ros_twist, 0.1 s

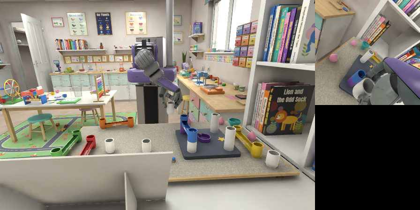R 546 243 188, 0 -1 -100, -18 98 -1, 29, tips 15 26 121, 24 70 123, 5 69 122, -8 29 65, -16 31 56. Base. Camera 1247 318 415, -94 -18 -30, -18 98 -2

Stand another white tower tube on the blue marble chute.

twist: {linear: {x: -0.045, y: 0.164, z: 0.038}, angular: {x: 0.00, y: 0.00, z: 0.00}}
gripper: {position: 0.014}
thumb: {thumb_x: 0.000, thumb_y: 0.000, thumb_z: 0.000}
index: {index_x: 0.000, index_y: 0.000, index_z: 0.000}
middle: {middle_x: 0.000, middle_y: 0.000, middle_z: 0.000}
ring: {ring_x: 0.000, ring_y: 0.000, ring_z: 0.000}
little: {little_x: 0.000, little_y: 0.000, little_z: 0.000}
cmd_vel: {linear: {x: 0.000, y: 0.000}, angular: {z: 0.00}}
